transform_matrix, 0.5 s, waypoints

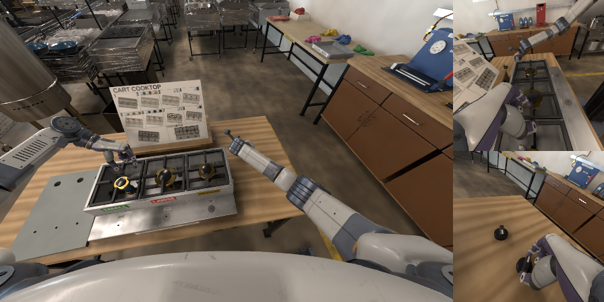R 665 -95 826, 20 16 -97, 62 -79 0, 18, tips 15 24 124, 16 70 125, 7 43 72, -10 40 64, -21 39 57. L 442 389 1011, -44 -24 -87, -47 88 0, 17, tips 15 -24 124, 15 -69 126, 6 -43 74, -10 -40 66, -21 -39 60. Base. Head 0 52. Camera 125 0 1524, 62 0 -79, 0 -100 0
right matrix: 0.760 0.618 0.202 0.665 0.597 -0.787 0.159 -0.095 0.257 0.000 -0.966 0.826; gripper: 0.018; thumb: 0.015 0.024 0.124; index: 0.016 0.070 0.125; middle: 0.007 0.043 0.072; ring: -0.010 0.040 0.064; little: -0.021 0.039 0.057
left matrix: -0.765 -0.471 -0.439 0.442 -0.409 0.882 -0.235 0.389 0.498 -0.001 -0.867 1.011; gripper: 0.017; thumb: 0.015 -0.024 0.124; index: 0.015 -0.069 0.126; middle: 0.006 -0.043 0.074; ring: -0.010 -0.040 0.066; little: -0.021 -0.039 0.060
base: 0.000 0.000 0.000
head: -0.001 0.907

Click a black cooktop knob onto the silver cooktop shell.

right matrix: 0.747 0.634 0.198 0.654 0.613 -0.773 0.163 -0.083 0.257 0.000 -0.967 0.863; gripper: 0.003; thumb: 0.017 0.041 0.120; index: 0.018 0.053 0.121; middle: 0.007 0.043 0.066; ring: -0.010 0.040 0.058; little: -0.021 0.040 0.053
left matrix: -0.765 -0.471 -0.439 0.442 -0.409 0.882 -0.235 0.390 0.498 -0.001 -0.867 1.011; gripper: 0.018; thumb: 0.015 -0.023 0.124
